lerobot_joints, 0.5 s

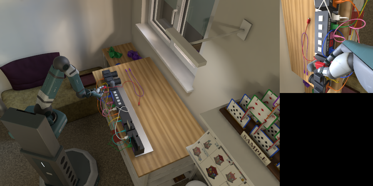R joints 28 32 141 -48 150, 509 -232 976, 98 -17 -3, -10 -40 -91, 0, tips 18 37 124, 16 57 125, 7 45 63. Torso joints 679. Base. Camera -648 -793 2351, 65 13 -75, 25 -97 4
{"j1.pos": 27.8, "j2.pos": 32.4, "j3.pos": 140.6, "j4.pos": -47.9, "j5.pos": 149.6, "grip.pos": 0, "thumb_x.pos": 18.4, "thumb_y.pos": 37.3, "thumb_z.pos": 124.4, "index_x.pos": 15.9, "index_y.pos": 57.2, "index_z.pos": 125.0, "middle_x.pos": 6.7, "middle_y.pos": 45.3, "middle_z.pos": 63.0, "t1.pos": 679.3, "forward.pos": 0.0, "left.pos": 0.0, "turn_left.pos": 0.0}

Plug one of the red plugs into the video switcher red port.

{"j1.pos": 26.0, "j2.pos": 47.6, "j3.pos": 142.2, "j4.pos": -63.8, "j5.pos": 160.6, "grip.pos": 0, "thumb_x.pos": 18.2, "thumb_y.pos": 55.1, "thumb_z.pos": 117.5, "index_x.pos": 19.1, "index_y.pos": 39.3, "index_z.pos": 117.6, "middle_x.pos": 6.6, "middle_y.pos": 45.4, "middle_z.pos": 63.0, "t1.pos": 679.4, "forward.pos": 0.0, "left.pos": 0.0, "turn_left.pos": 0.0}
